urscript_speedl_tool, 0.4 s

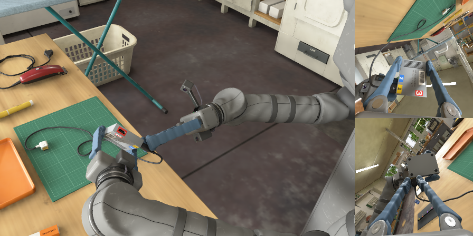R -52 519 506, -80 -7 -60, -46 71 53, 17. L -133 540 523, -16 33 93, -78 -62 8, 69. Camera 676, 1 66 75, 100 -2 0

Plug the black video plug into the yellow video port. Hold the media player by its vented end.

speedl(in_tool([-0.013, 0.003, -0.011, 0.03, -0.01, -0.03]), a=5) # right
rq_move(255) # right
speedl(in_tool([-0.001, 0.000, -0.001, 0.00, 0.00, 0.00]), a=5) # left
rq_move(134) # left
